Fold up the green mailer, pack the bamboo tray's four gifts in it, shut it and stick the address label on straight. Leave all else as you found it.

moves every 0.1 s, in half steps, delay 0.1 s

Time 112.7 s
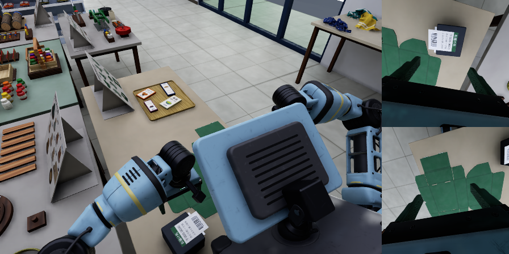C543 R571650380500600500412499453110e643620392 L493666341500600500412500453110e439626287

hold
R500496500e494508507 L500496500
R500484500e486516517 L500484500e495510511
R500472500e478514522 L500472500e496510518
R500460500502500500500e477506519 L500462500e499496514
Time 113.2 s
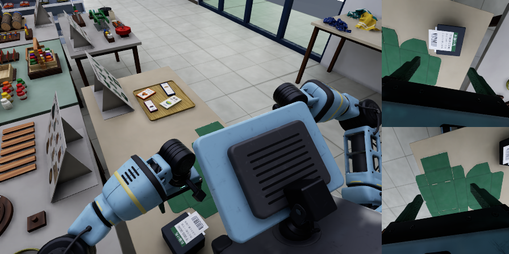C543 R571646380499600500412499452110e641623395 L493662341500600500412500453110e438627289

R500450498e476494513 L500450498502500500500e501486513
R500446498e483478504 L500446498e504480511
R500458500e494468499 L500458500e504478507
R500462500e501464496 L500462500e504474507
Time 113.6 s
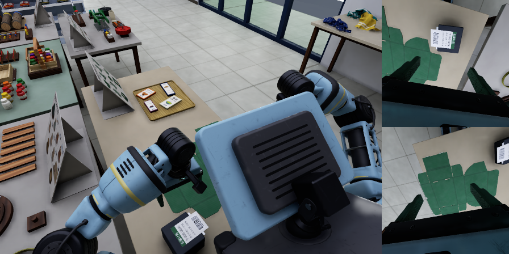C543 R571636380499600501412500452110e637619396 L493651341500600501412501453110e439622291

R500458500e501458494 L500458500e505470505
R500456500e502456492 L500456500e505468503
R500462500e501462494 L500462500e505472503
R500462498e501462494 L500462500e503474503
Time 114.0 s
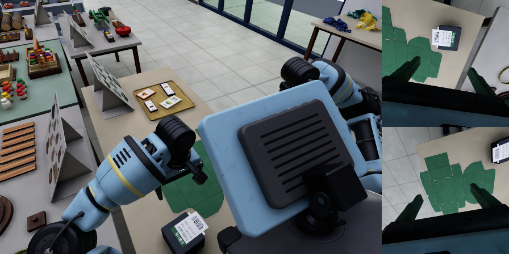C543 R571626380499600501412500452110e637610395 L493642341500600501412501453110e439616292

R500460500e504458493 L500460500e506470501
R500460500e504460493 L500460500e506470501
R500460500e502462492 L500460500e506472501
R500468500e501466494 L500468500e506476501
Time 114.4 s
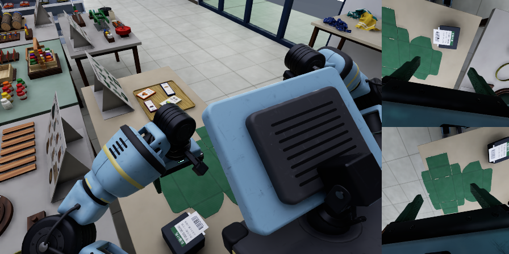C543 R571617380499600500412499452110e638601393 L493633341500600501412501453110e441610292

R500476502e506468493 L500476500e506480499
R498484501e506474493 L500486502e506486499
R499500504498500500500 L498500501498500500500e503508505
Le501514506
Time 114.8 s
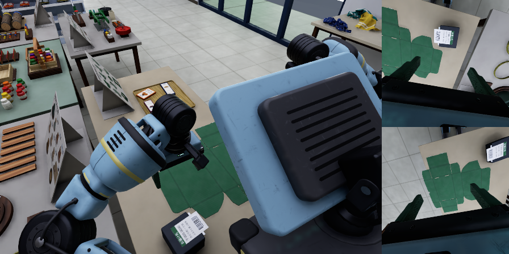C543 R571615380500600500412500452110e639596392 L493630341500600501412500453110e441608292

L500500502
R500496498
hold
hold
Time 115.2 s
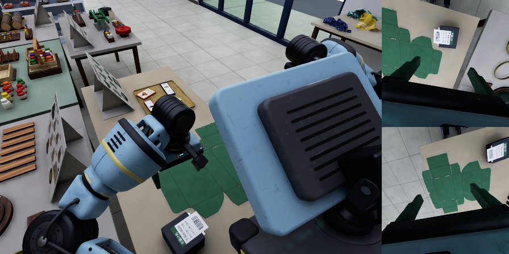C543 R571615380499600500412499452110e639596392 L493630341500600500412500453110e442609293

L500498500 B499498502
B497495505
B495492509
B493489512
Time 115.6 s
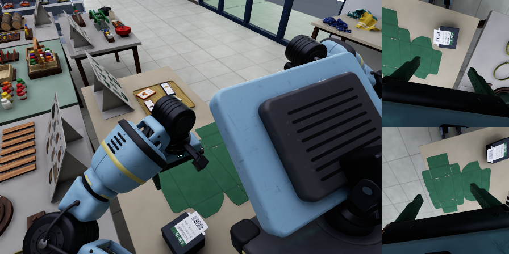C543 R571615380500600500413499451110e639596393 L494630340500600500412500452110e443609291

B490486515
B489483518
B487479521
B486476524
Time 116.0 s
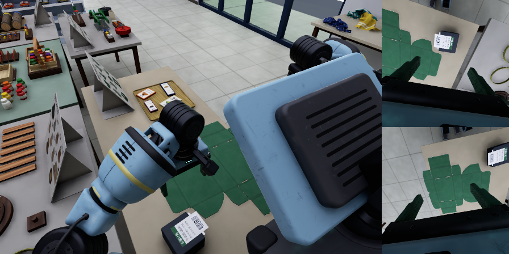C543 R574615379500600500416500446110e641596395 L499630334500600501415501447110e451609283

B484474527
B483472530
B481470532
B480468534
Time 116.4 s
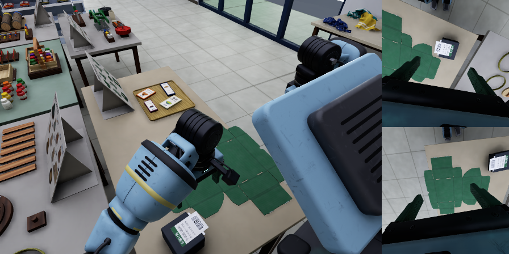C543 R579615378500600500421500439110e644596400 L508630327500600501420500440110e465609271

B479466536
B479465538
B478463539
B477461540
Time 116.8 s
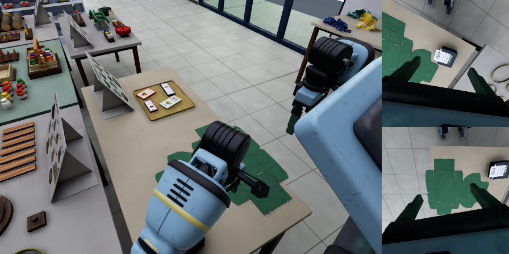C543 R585615377500600500428500430110e647596406 L521630318500600501427501431110e484609258

B476461540
B476461542
B476460542
B476460542
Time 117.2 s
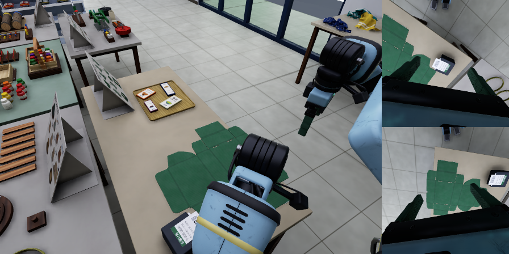C543 R592614376500600500438499422110e650596414 L536630310500600501437500423110e507609246

B476460542
B477461541
B477462540
B477463539
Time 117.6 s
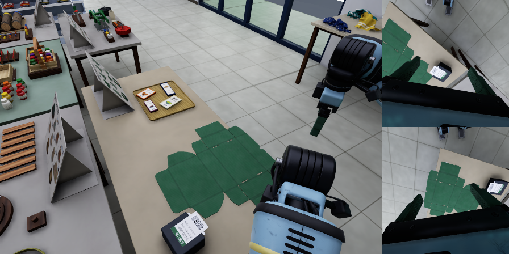C543 R599615377500600500448499415110e652596421 L551630304500600501447500415110e531609237

B478464538
B479466536
B480467534
R498500500 B481469532
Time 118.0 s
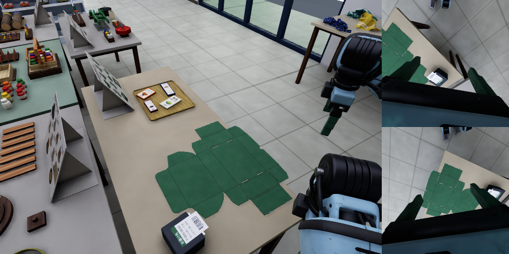C543 R605615379500600499458499409110e653596428 L566630301500600501457500410110e553609231

B483472530
B484474528
B486476525
B487479522
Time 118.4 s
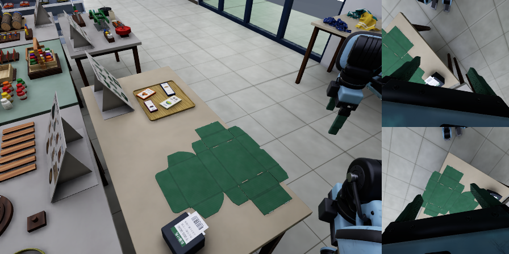C543 R610614380500600499466499406110e653596434 L577630299500600501465500406110e571609229

B489483519
B490486515
B492488512
B494491509
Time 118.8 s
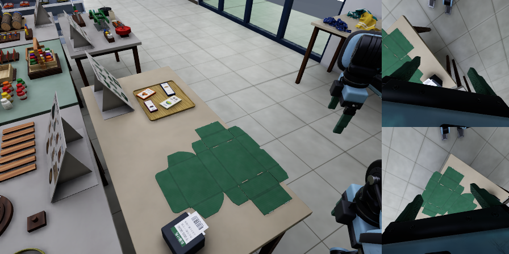C543 R612614381500600499470499405110e653596437 L584630299500600501469500405110e581609228

B497494506
hold
B500499501
B500499501
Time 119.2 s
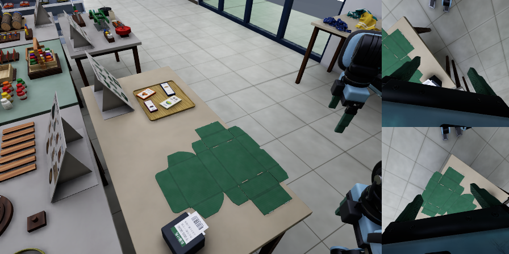C543 R612615382500600499471499404110e653596438 L585630299500600500470500405110e583609228

B500497503
B501494504
B501492504
B501491505
